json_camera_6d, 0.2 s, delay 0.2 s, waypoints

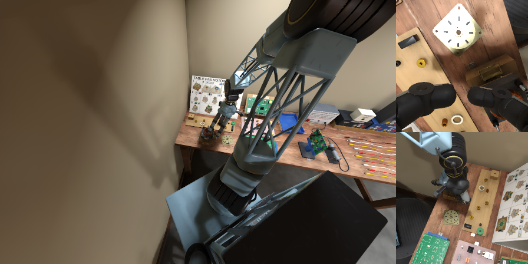R 178 -60 897, -2 62 78, -65 59 -49, 12, tips 0 -19 158, 30 122 159, 0 16 160, -30 124 157. Base. Camera 836, 0 -60 -80
{"arm": {"position": [0.178, -0.060, 0.897], "rotation": [0.763, 0.516, -0.389, -0.646, 0.586, -0.489], "gripper": 0.012, "thumb": [0.000, -0.019, 0.158], "index": [0.030, 0.122, 0.159], "middle": [0.000, 0.016, 0.160], "ring": [-0.030, 0.124, 0.157]}, "base": [0.000, 0.000, 0.000]}

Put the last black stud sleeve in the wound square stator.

{"arm": {"position": [0.236, -0.098, 0.977], "rotation": [0.836, 0.436, -0.333, -0.548, 0.635, -0.545], "gripper": 0.012, "thumb": [0.000, -0.019, 0.158], "index": [0.030, 0.125, 0.157], "middle": [0.000, 0.016, 0.160], "ring": [-0.030, 0.124, 0.157]}, "base": [0.000, 0.000, 0.000]}
